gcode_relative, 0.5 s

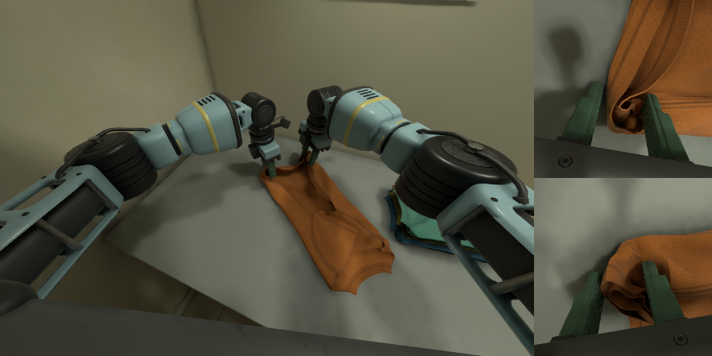R 694 -90 827, 6 4 -100, -86 -51 -7, 37. L 618 41 829, -2 -15 -99, -86 -51 9, 38. Base. Head 6 49. Camera 209 8 1254, 66 7 -75, 10 -99 0

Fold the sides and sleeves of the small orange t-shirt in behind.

T1 G91 G1 X29.3 Y18.0 Z26.1 A4.9 B-8.6 C-0.3 S49.1
T2 G91 G1 X28.6 Y17.3 Z26.3 A5.0 B-8.5 C-0.4 S49.6
